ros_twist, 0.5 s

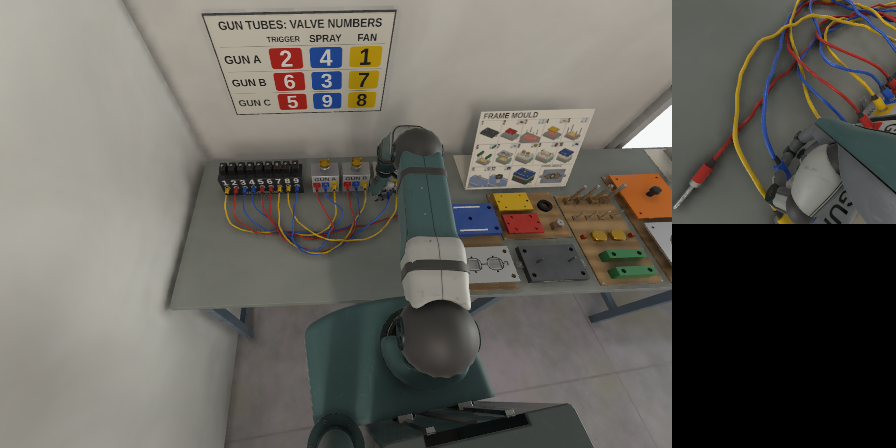R 634 -158 42, 2 -61 -80, 1 80 -61, 2, tips 20 34 106, 20 57 108, 7 45 63. Base. Head -10 59. Camera 7 161 948, 51 -9 -86, -17 -98 0

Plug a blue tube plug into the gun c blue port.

twist: {linear: {x: 0.038, y: -0.002, z: 0.000}, angular: {x: -0.04, y: -0.10, z: 0.20}}
gripper: {position: 0.000}
thumb: {thumb_x: 0.000, thumb_y: 0.000, thumb_z: 0.000}
index: {index_x: 0.000, index_y: 0.000, index_z: 0.000}
middle: {middle_x: 0.000, middle_y: 0.000, middle_z: 0.000}
cmd_vel: {linear: {x: 0.000, y: 0.000}, angular: {z: 0.000}}
head: {pan: 0.00, tilt: 0.00}
